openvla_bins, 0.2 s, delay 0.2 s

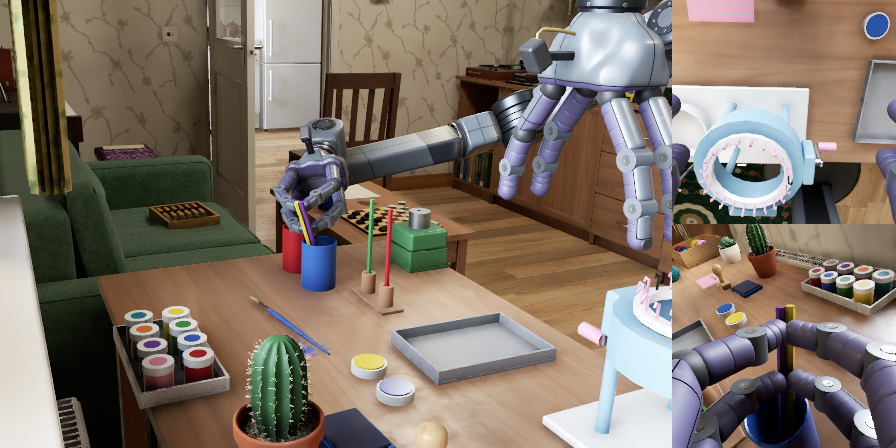R -48 -14 1176, -10 57 -82, -97 13 21, 0, tips 22 -4 174, 22 9 172, -22 11 175, -22 -8 174. L 240 -20 682, -3 96 29, -42 -27 86, 151, tips 22 88 176, 22 -88 176, -22 -88 176, -22 88 176. Camera 1220, 3 -96 -29

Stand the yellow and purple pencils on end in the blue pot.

128 128 127 128 128 128 0 128 128 128 128 128 128 128 128 128 128 128 128 128 128 128 128 128 128 255 128 128 128 128 128 128 128 128 128 128 128 128
